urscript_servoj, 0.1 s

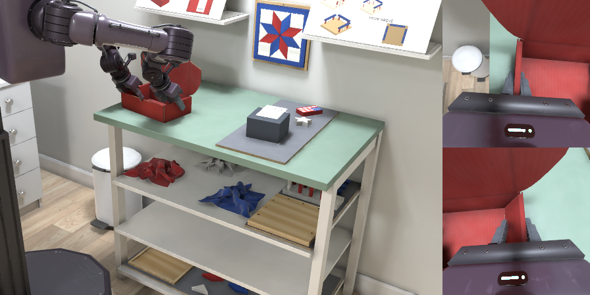R joints 78 35 -104 99 -43 -43 132, 574 -87 43, 61 8 -79, 13 -99 0, 36. L joints 76 34 -106 101 -51 -52 153, 548 120 25, 62 8 -78, 13 -99 0, 9. Torso joints 747. Base. Camera -591 -1503 730, 64 64 -42, 72 -69 4
servoj([1.3563, 0.6122, -1.8071, 1.7297, -0.7518, -0.7439, 2.3016]) # right
rq_move(171) # right
servoj([1.3321, 0.6003, -1.8415, 1.7655, -0.8986, -0.8992, 2.6636]) # left
rq_move(233) # left
set_torso([0.747])
set_base([0.000, 0.000, 0.0000])

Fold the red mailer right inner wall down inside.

servoj([1.3404, 0.5495, -1.7555, 1.6225, -0.8923, -0.6383, 2.3442]) # right
servoj([1.3305, 0.6013, -1.8522, 1.7649, -0.8806, -0.9086, 2.6560]) # left
rq_move(237) # left
set_base([0.000, 0.000, 0.0004])
